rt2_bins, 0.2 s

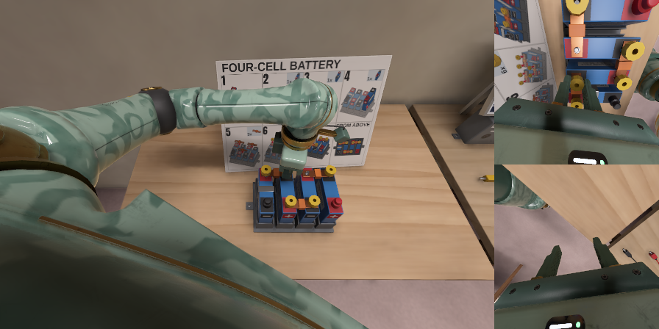R 402 -342 187, 1 0 -100, 100 -7 1, 60. L 395 90 145, 0 0 -100, -95 -30 0, 23. Base. Camera 109 35 607, 45 27 -85, 52 -86 0

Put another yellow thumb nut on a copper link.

0 128 128 128 128 128 128 115 128 128 128 127 129 43 253 128 128 128
